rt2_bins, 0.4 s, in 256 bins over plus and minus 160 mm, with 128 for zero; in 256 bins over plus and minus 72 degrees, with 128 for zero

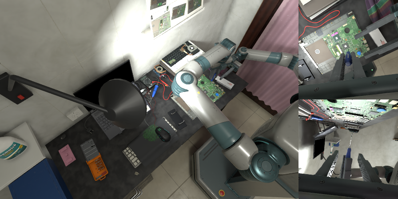R 517 -187 158, 1 100 -6, -100 1 0, 61. L 517 -132 189, -1 0 -100, -36 -93 0, 20. Base. Camera 252 577 1131, 39 -27 -88, -65 -76 -5

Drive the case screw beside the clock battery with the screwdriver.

0 128 128 128 128 128 128 134 128 128 128 128 128 88 255 128 128 128
